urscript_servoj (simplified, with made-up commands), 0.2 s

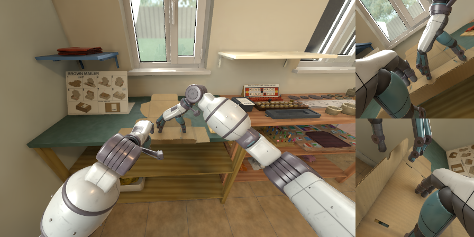R joints 95 25 -46 89 75 -81 -39, 817 -3 20, 15 0 -99, 10 100 1, 115, tips 21 -9 152, 29 126 155, 6 127 155. L joints 62 26 -29 136 0 -88 38, 702 104 57, 48 -1 -88, -88 2 -48, 64, tips 21 -16 153, 30 -100 154, 6 -100 154. Torso joints 274. Base. Head -3 33. Camera 265 -6 445, 84 -4 -53, -5 -100 0
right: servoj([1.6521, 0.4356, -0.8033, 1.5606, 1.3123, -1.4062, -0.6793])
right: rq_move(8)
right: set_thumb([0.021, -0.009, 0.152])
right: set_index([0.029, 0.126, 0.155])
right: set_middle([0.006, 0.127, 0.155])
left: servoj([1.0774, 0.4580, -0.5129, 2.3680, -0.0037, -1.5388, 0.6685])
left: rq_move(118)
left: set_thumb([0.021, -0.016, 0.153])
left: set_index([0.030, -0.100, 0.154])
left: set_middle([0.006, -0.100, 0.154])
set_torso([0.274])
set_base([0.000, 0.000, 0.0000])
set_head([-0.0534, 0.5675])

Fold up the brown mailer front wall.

right: servoj([1.6541, 0.4238, -0.8280, 1.5331, 1.2971, -1.4200, -0.6797])
right: rq_move(40)
right: set_thumb([0.025, -0.005, 0.153])
right: set_index([0.029, 0.123, 0.155])
right: set_middle([0.007, 0.127, 0.156])
left: servoj([1.0698, 0.4890, -0.5069, 2.3797, 0.0342, -1.4874, 0.6637])
left: rq_move(119)
set_torso([0.272])
set_base([0.000, 0.000, 0.0002])
set_head([-0.0519, 0.5703])
